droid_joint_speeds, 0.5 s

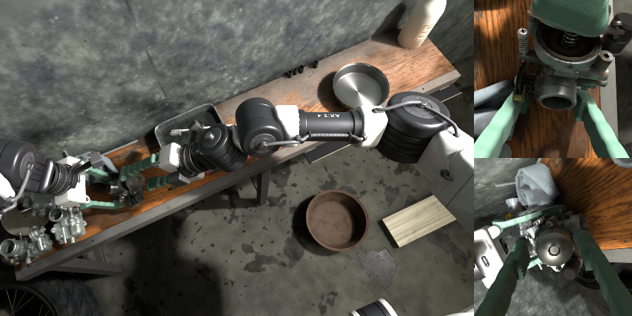R joints 119 2 -78 76 -37 -15 -8, 743 243 96, 30 78 -54, -30 -46 -83, 60. L joints 147 34 -117 65 -65 35 -158, 763 322 27, -8 -34 -94, -97 22 0, 42. Torso joints 30. Camera 421 102 805, 35 -11 -93, -42 -91 -5

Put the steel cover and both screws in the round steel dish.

[0.02, -0.01, -0.05, -0.02, 0.03, 0.02, 0.02, 0.52, 0.00, 0.00, 0.00, 0.00, 0.00, 0.00, 0.00, 0.73, 0.000]
